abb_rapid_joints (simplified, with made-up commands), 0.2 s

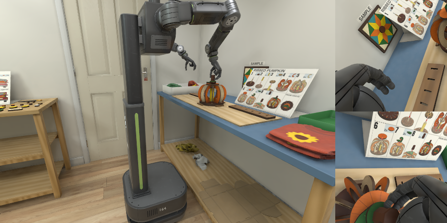R joints 98 11 -121 93 84 -70 131, 484 -4 1006, -25 28 -93, 63 -68 -37, 25, tips 13 21 104, 20 58 105, 5 58 105, -9 35 47, -18 35 43. L joints 106 81 -123 108 95 -36 -12, 483 348 1060, 0 0 -100, -83 56 0, 58, tips 13 -4 105, 20 -74 105, 5 -75 105, -9 -34 55, -18 -33 50. Torso joints 860. Base. Camera -242 -980 1088, 34 90 -28, 94 -35 -1
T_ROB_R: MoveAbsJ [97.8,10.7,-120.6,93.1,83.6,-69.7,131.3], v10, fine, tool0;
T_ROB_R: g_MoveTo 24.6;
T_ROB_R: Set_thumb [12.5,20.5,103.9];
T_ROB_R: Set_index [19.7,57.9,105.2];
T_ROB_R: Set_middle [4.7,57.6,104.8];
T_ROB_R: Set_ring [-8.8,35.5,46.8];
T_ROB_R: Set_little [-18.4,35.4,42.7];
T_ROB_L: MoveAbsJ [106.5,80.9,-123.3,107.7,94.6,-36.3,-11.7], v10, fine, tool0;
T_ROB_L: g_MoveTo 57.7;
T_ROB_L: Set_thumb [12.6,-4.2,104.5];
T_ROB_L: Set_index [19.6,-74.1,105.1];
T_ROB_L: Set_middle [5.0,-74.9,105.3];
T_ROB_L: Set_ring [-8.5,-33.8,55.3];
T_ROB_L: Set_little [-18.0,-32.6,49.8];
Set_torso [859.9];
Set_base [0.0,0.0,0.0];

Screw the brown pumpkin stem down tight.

T_ROB_R: MoveAbsJ [97.1,9.1,-120.0,90.3,89.1,-74.1,149.2], v60, fine, tool0;
T_ROB_R: g_MoveTo 11.2;
T_ROB_R: Set_thumb [12.5,19.5,103.9];
T_ROB_R: Set_index [19.7,58.9,105.2];
T_ROB_R: Set_middle [4.7,58.6,104.8];
T_ROB_R: Set_ring [-8.8,34.5,46.8];
T_ROB_R: Set_little [-18.0,35.4,42.5];
T_ROB_L: MoveAbsJ [106.5,80.9,-123.3,107.8,94.4,-36.3,-11.5], v10, fine, tool0;
T_ROB_L: g_MoveTo 57.8;
T_ROB_L: Set_thumb [12.6,-3.4,104.7];
T_ROB_L: Set_index [19.5,-74.0,105.0];
T_ROB_L: Set_ring [-8.6,-33.8,54.5];
T_ROB_L: Set_little [-17.6,-32.5,49.2];
Set_base [0.0,0.2,0.0];
